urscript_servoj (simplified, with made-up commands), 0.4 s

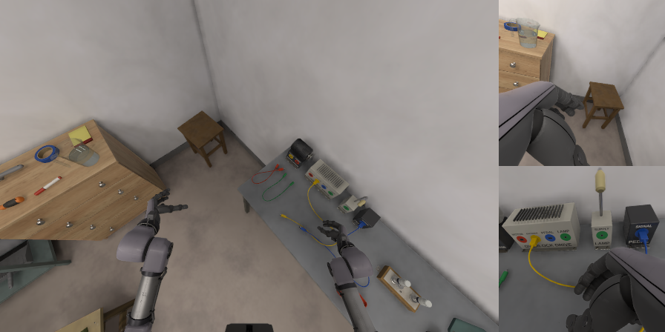R joints -38 19 109 4 -34 93, 294 -349 105, 40 55 -74, 48 -81 -34, 28, tips 15 25 124, 22 68 126, 5 69 126, -11 40 66, -27 37 59. L joints -30 15 133 0 -55 89, 381 298 272, 52 -54 -67, -56 -80 21, 96, tips 15 12 123, 26 -105 124, 5 -106 125, -16 -106 122, -40 -102 103. Torso joints 627. Base. Head 0 65. Camera 221 0 938, 42 0 -91, 0 -100 0
right: servoj([-0.6655, 0.3393, 1.9007, 0.0649, -0.5851, 1.6299])
right: rq_move(180)
right: set_thumb([0.015, 0.025, 0.124])
right: set_index([0.022, 0.068, 0.126])
right: set_middle([0.005, 0.069, 0.126])
right: set_ring([-0.011, 0.040, 0.066])
right: set_little([-0.027, 0.037, 0.059])
left: servoj([-0.5237, 0.2546, 2.3183, -0.0054, -0.9539, 1.5551])
left: rq_move(0)
left: set_thumb([0.015, 0.012, 0.123])
left: set_index([0.026, -0.105, 0.124])
left: set_middle([0.005, -0.106, 0.125])
left: set_ring([-0.016, -0.106, 0.122])
left: set_little([-0.040, -0.102, 0.103])
set_torso([0.627])
set_base([0.000, 0.000, 0.0000])
set_head([0.0004, 1.1357])

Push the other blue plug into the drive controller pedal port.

right: servoj([-0.6685, 0.1344, 1.8949, -0.1544, -0.5702, 1.1336])
right: set_little([-0.028, 0.037, 0.059])
left: servoj([-0.5236, 0.2564, 2.3184, -0.0045, -0.9540, 1.5562])
set_head([-0.0009, 1.1355])
